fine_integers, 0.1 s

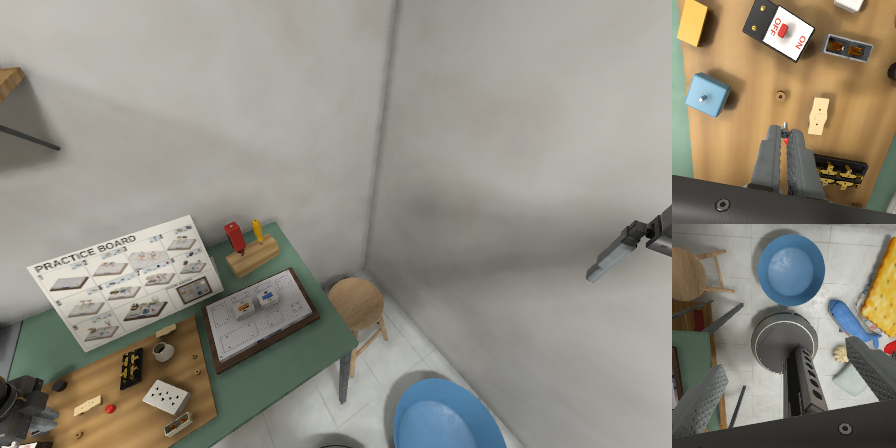R 311 -399 545, -1 0 -100, -64 -77 0, 110. L 237 638 128, 0 0 -100, 90 44 0, 8. Base. Head 1 43. Camera 134 2 834, 73 1 -69, 1 -100 0
31073,-39947,54486,29503,-10763,-78,11000,23675,63848,12787,-16593,-26660,-14,798,0,0,0,149,7550

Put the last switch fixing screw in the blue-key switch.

31008,-39994,54485,29515,-10770,-77,11000,28252,59224,12973,-14084,-28066,-10,542,-8,2,0,149,7550
